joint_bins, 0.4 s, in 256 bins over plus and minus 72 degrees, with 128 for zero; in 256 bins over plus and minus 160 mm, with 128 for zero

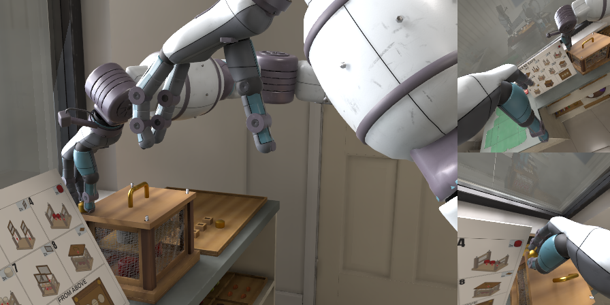R joints 124 -5 -92 64 63 -96 100, 838 225 190, -3 3 -100, 83 -55 -5, 17, tips 21 40 153, 33 78 155, 9 77 154. L joints 12 79 65 121 90 -103 19, 459 546 411, 0 1 -100, -100 2 0, 119, tips 21 14 152, 30 -130 154, 6 -130 154. Torso joints 428. Base. Camera 230 1171 543, 30 -93 -23, -95 -31 0

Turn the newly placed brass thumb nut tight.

127 116 128 106 133 110 153 5 127 124 130 128 129 129 128 130 129 128 128 128 128 128 128 128 255 128 128 128 128 128 128 128 128 128 128 128 128 128
